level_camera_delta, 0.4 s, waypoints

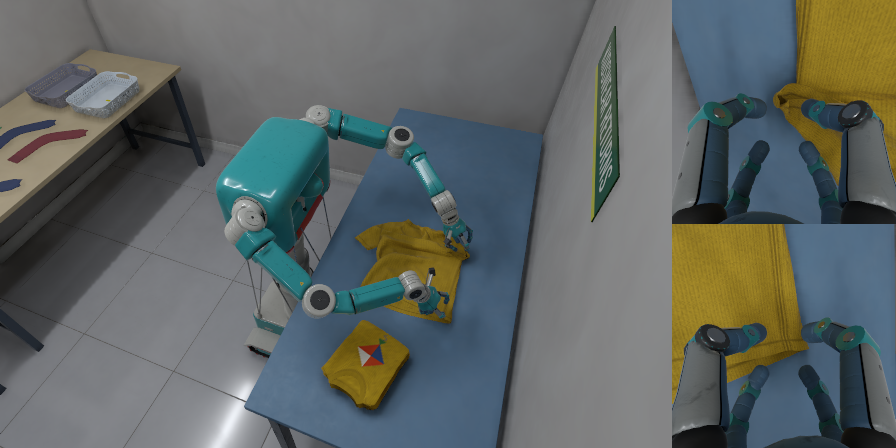R 296 1323 780, 52 84 14, 31 -4 -95, 44, tips 0 -28 123, 28 0 123, 0 28 123, -29 0 123. L 422 1307 1034, 42 89 -18, -85 32 -42, 44, tips 0 29 123, 29 0 123, 0 -28 123, -29 0 123. Base. Camera 1383, -3 75 66, 100 4 0

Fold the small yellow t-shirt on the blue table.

R414449528490496528501t500500500i501500500m500501500r500500500 L367457542511500525499t500500500i501500500m500499500r500500500 B500500500
